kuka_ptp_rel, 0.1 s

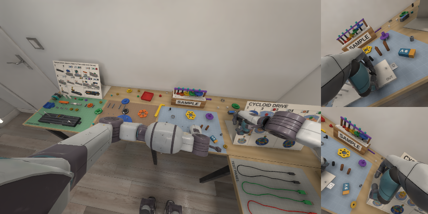R joints 77 86 -92 130 37 -51 64, 502 -381 149, 0 0 -100, 100 0 0, 10, tips 24 37 133, 26 80 135, 9 54 93. L joints 56 15 -91 112 4 -96 91, 467 -161 9, 7 0 -100, -100 0 -7, 1, tips 23 -41 132, 27 -68 135, 9 -56 79. Torso joints 554. Base. Head 9 50. Camera 124 12 710, 64 10 -76, 15 -99 0

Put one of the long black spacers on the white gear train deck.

L: GRIP(0.0)
L: SET_thumb({thumb_x 0.6, thumb_y 0.3, thumb_z 1.1})
